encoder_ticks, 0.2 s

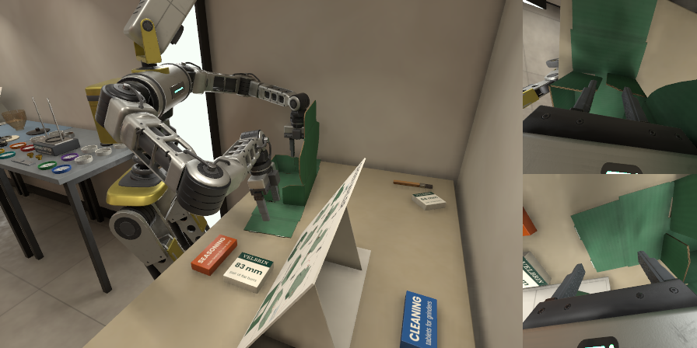R joints 62 38 -86 119 53 -87 96, 375 -111 69, 20 0 -98, 25 97 5, 96. L joints 71 48 -83 92 77 -83 -66, 476 249 90, 2 0 -100, 95 -33 2, 46. Torso joints 426. Base. Camera 420 -877 548, -8 90 -43, 100 7 -4
2754,2483,1072,3405,2651,1054,3137,96,2857,2599,1109,3092,2922,1107,1300,46,426,0,0,2048

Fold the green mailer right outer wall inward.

2741,2485,1083,3300,2732,1112,3009,95,2851,2592,1102,3077,2922,1106,1296,46,426,0,0,2048
